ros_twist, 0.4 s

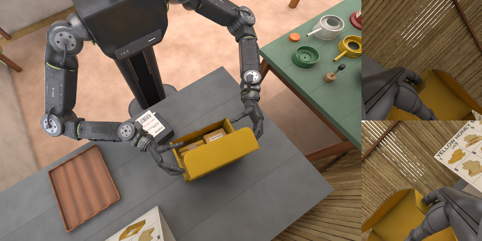R 560 -80 197, 49 87 -3, 87 -49 1, 76, tips 13 -2 106, 18 86 105, 4 87 105, -11 84 102, -24 84 88. L 591 147 200, 25 -97 -2, -97 -25 -1, 76, tips 12 3 105, 17 -83 106, 3 -87 106, -10 -83 102, -23 -83 88. Base. Camera 683 -113 800, -35 15 -92, 51 86 -6

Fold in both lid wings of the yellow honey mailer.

right_twist: {linear: {x: 0.019, y: -0.120, z: 0.002}, angular: {x: -0.03, y: 0.01, z: 0.48}}
right_gripper: {position: 0.065}
right_thumb: {thumb_x: 0.000, thumb_y: 0.008, thumb_z: 0.003}
right_index: {index_x: 0.000, index_y: -0.009, index_z: 0.002}
right_middle: {middle_x: 0.000, middle_y: -0.003, middle_z: 0.001}
right_ring: {ring_x: 0.000, ring_y: -0.005, ring_z: 0.000}
right_little: {little_x: 0.000, little_y: -0.004, little_z: 0.002}
left_twist: {linear: {x: 0.051, y: 0.109, z: -0.001}, angular: {x: 0.04, y: -0.01, z: -0.50}}
left_gripper: {position: 0.065}
left_thumb: {thumb_x: 0.002, thumb_y: -0.008, thumb_z: 0.001}
left_index: {index_x: 0.000, index_y: 0.007, index_z: -0.001}
left_middle: {middle_x: 0.000, middle_y: 0.006, middle_z: -0.001}
left_ring: {ring_x: 0.000, ring_y: 0.012, ring_z: 0.000}
left_little: {little_x: 0.000, little_y: 0.009, little_z: 0.005}
cmd_vel: {linear: {x: 0.000, y: 0.000}, angular: {z: 0.000}}
